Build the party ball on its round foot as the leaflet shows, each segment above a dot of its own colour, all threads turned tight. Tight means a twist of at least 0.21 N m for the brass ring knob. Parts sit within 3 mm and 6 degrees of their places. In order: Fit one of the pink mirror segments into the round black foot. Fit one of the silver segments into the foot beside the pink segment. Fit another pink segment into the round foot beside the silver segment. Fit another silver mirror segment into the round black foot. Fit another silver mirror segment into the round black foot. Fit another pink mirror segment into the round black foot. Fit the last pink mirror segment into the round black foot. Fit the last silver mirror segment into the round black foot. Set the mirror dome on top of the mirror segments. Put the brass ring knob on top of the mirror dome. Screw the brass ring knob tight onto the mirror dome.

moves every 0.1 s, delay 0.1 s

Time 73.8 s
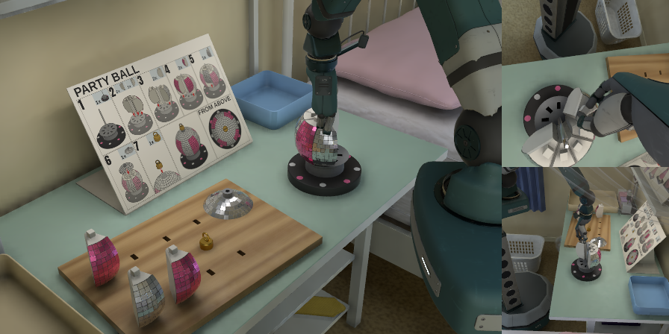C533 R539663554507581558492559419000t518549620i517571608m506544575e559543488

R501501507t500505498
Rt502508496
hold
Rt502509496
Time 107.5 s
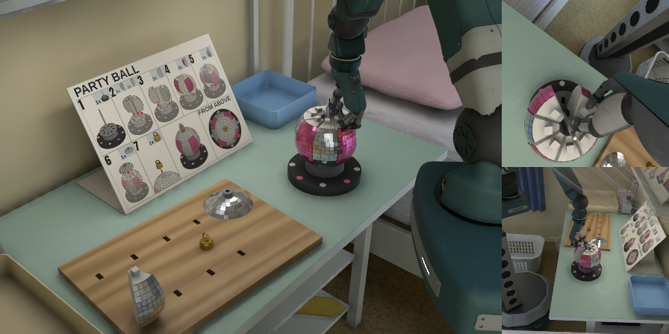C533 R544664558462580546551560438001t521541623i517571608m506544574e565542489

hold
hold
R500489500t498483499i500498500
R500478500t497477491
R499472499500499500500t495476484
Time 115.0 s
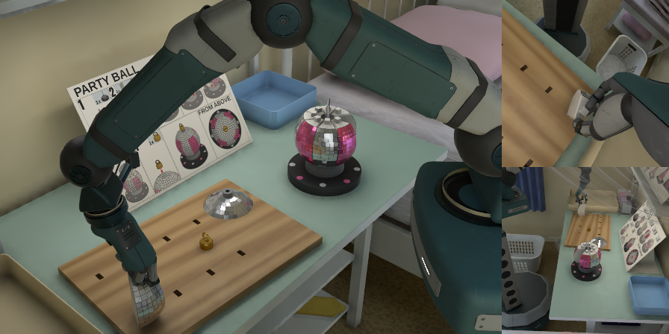C533 R446676448472586542566549443002t516539623i517569607m506544575e508562437

Rt501513497
Rt502522495
hold
Rt501508498
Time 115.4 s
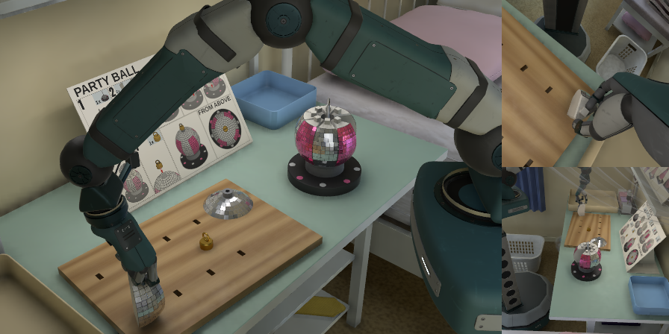C533 R446676448472586542566549443000t517543622i517569607m506544575e508562437

Rt501508496
Rt502507496
Rt502506497
hold
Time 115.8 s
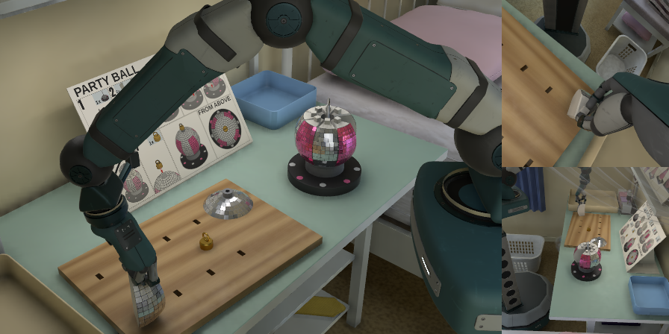C533 R446676448472586542566549443000t517549620i517570607m506544575e508561437

Rt501506497
Rt501505497
hold
R500499500
R501497500
R502496498500500502500
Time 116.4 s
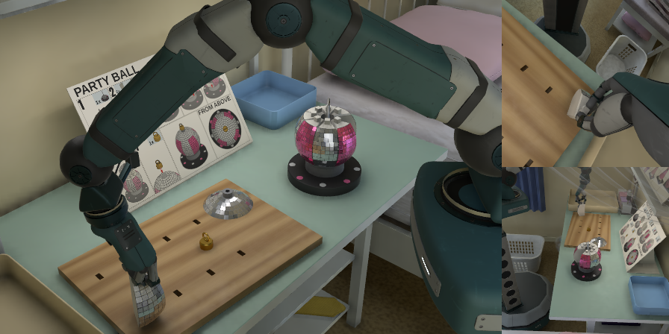C533 R446676448472586542566549443000t518549620i517571608m506544575e508561437

R504496497500500504500
R505497496500500505500
R505497495500500506500
R505497495500500506500
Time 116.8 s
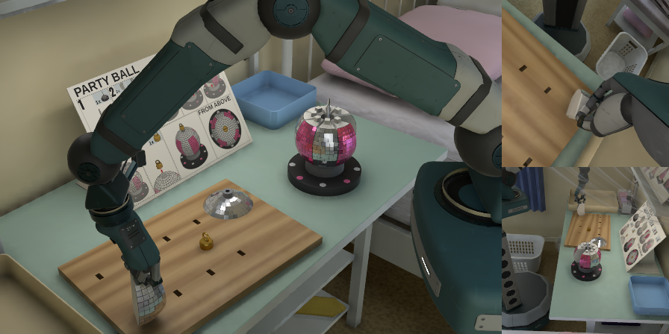C533 R447674447468585542564552443000t518549620i517571608m506544575e511558436

R506497495500500506500
R505497496500500506500
R504496496500500506500
R503492497
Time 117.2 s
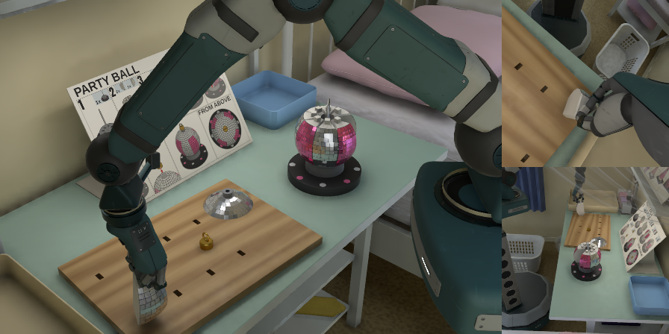C533 R449673445460581542558558444000t518549619i517571608m506544575e514553435

R502486499
R503478503500501500500
R507472507500503500500
R518472515500510500500
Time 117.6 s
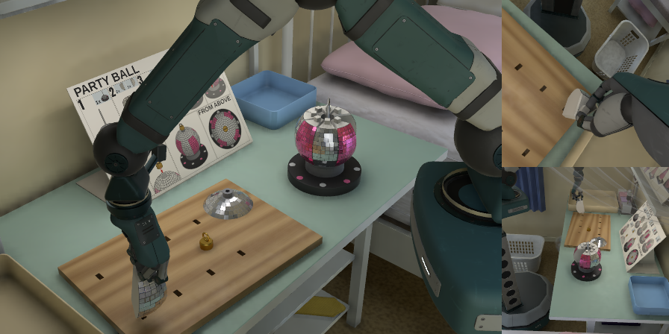C533 R450667444458580543556560443000t518549619i517571608m506544575e518548435

R528475523500519500500
R535482530500530500500
R539489534500540499500
R541495534500546499500
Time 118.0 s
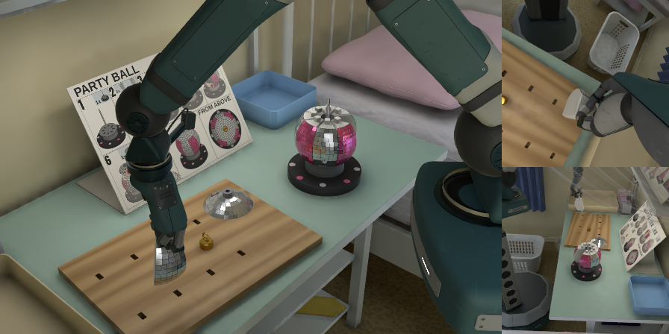C533 R461657454470580552539561431000t518549619i517571608m506544575e528539439

R540498533500548499500
R540500533500549500500
R540500533500548500500
R540500532500548500500
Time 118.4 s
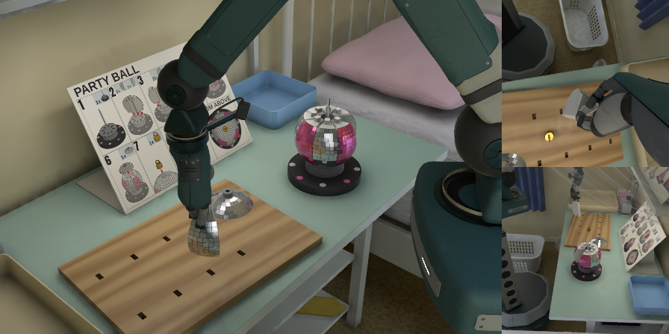C533 R480656468511580559485560422000t518549619i517571608m506544575e536534445

R540499532500549499500
R540499532500549499500
R540500531500548500500
R539499531500548500500
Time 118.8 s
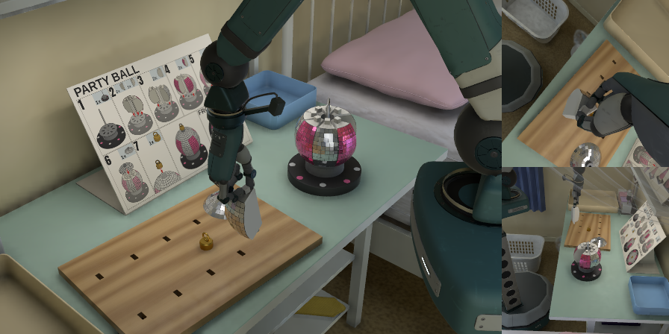C533 R499656481547580537437560450000t518549619i517571608m506544575e544531453

R540499531500548500500
R540500531500548500500
R539500531500548500500
R539499530500548500500
